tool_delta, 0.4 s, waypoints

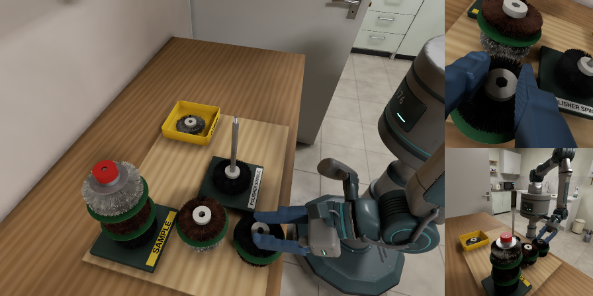R 87 496 250, -85 47 23, 25 -2 97, 33. Camera 1443, 1 74 67, 100 -1 0

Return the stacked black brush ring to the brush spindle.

R646550459500500500494
